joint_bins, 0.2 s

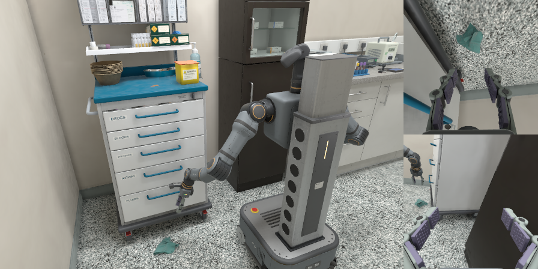R joints -23 44 97 138 -59 56, 415 -211 569, 43 90 -7, 88 -40 26, 106. L joints -24 42 82 19 -56 -93, 287 551 308, 7 37 -93, -98 18 0, 51. Torso joints 391. Camera -858 805 1297, 86 -31 -41, -35 -94 -3

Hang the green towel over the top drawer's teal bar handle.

129 127 127 126 127 129 255 128 127 127 127 128 128 123 128
